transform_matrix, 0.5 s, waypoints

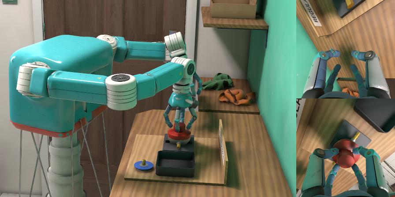R 482 -19 925, 0 -1 -100, -100 -9 0, 49, tips 0 -31 122, 31 0 123, 0 31 123, -31 0 123. L 465 191 979, 39 -8 -92, -79 -55 -28, 41, tips 0 28 123, 27 0 123, 0 -27 123, -27 0 123. Base. Camera 917 -1577 1560, -32 89 -32, 94 34 2
right matrix: 0.085 -0.996 0.004 0.482 -0.996 -0.085 -0.011 -0.019 0.012 -0.003 -1.000 0.925; gripper: 0.049; thumb: 0.000 -0.031 0.122; index: 0.031 0.000 0.123; middle: 0.000 0.031 0.123; ring: -0.031 0.000 0.123
left matrix: 0.481 -0.787 0.386 0.465 -0.831 -0.550 -0.085 0.191 0.279 -0.280 -0.919 0.979; gripper: 0.041; thumb: 0.000 0.028 0.123; index: 0.027 0.000 0.123; middle: 0.000 -0.027 0.123; ring: -0.027 0.000 0.123
base: 0.000 0.000 0.000

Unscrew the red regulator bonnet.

right matrix: -0.806 -0.591 0.004 0.482 -0.591 0.806 -0.014 -0.019 0.005 -0.013 -1.000 0.925; gripper: 0.050; thumb: 0.000 -0.032 0.123; index: 0.032 0.000 0.123; middle: 0.000 0.032 0.123; ring: -0.032 0.000 0.123
base: 0.000 0.000 -0.001
